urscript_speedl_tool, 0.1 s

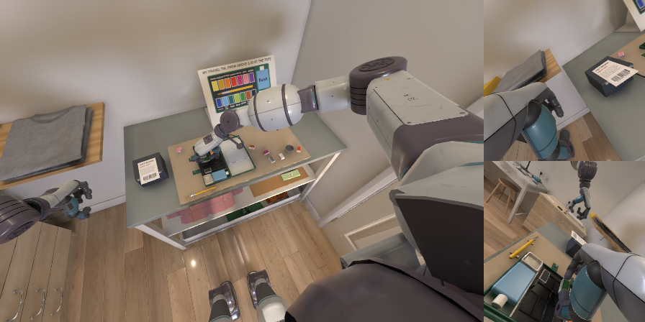R -169 685 467, -17 98 9, -92 -12 -37, 12, tips 24 35 134, 26 79 136, 9 55 80. L -557 622 224, 0 100 -1, 38 -1 -92, 17, tips 24 -32 133, 26 -84 135, 8 -54 93. Camera 733, 0 83 55, 100 0 0

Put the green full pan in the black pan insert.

speedl(in_tool([0.015, 0.021, 0.026, -0.01, 0.02, 0.05]), a=5) # right
rq_move(255) # right
set_thumb([0.000, 0.000, 0.000]) # right
set_index([0.000, 0.000, 0.000]) # right
set_middle([0.000, 0.000, 0.000]) # right
speedl(in_tool([0.000, -0.001, 0.000, 0.00, 0.00, 0.00]), a=5) # left
rq_move(218) # left
set_thumb([0.000, 0.000, 0.000]) # left
set_index([0.000, 0.000, 0.000]) # left
set_middle([0.000, 0.000, 0.000]) # left
